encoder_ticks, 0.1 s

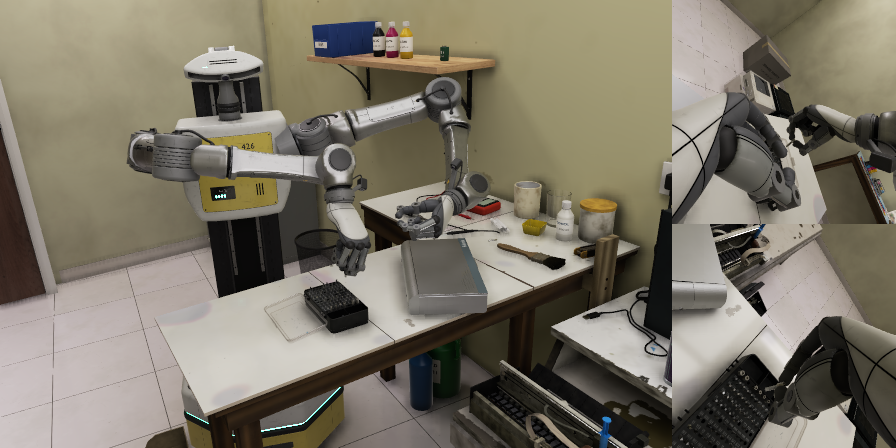R joints 104 9 -84 81 75 -82 68, 609 206 117, -11 -31 -94, 91 36 -22, 0, tips 18 42 122, 19 60 123, 7 48 70, -11 45 62. L joints 72 104 -111 112 29 48 145, 511 358 180, -13 -99 -4, -95 11 29, 5, tips 17 -35 122, 18 -67 124, 7 -46 80, -11 -43 71. Torso joints 523. Base. Camera 1688 17 649, -92 15 -36, 19 98 -6
3228,2145,1091,2970,2897,1113,2824,0,18,42,122,19,60,123,7,48,70,-11,45,62,2869,3229,790,3324,2374,2590,3697,5,17,-35,122,18,-67,124,7,-46,80,-11,-43,71,523,0,0,2048

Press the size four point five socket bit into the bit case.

3219,2070,1050,2848,2921,1092,2784,0,19,46,121,20,57,122,7,48,70,-11,45,62,2906,3195,740,3141,2222,2788,3756,5,17,-35,122,18,-66,124,6,-47,80,-11,-43,71,524,0,0,2048
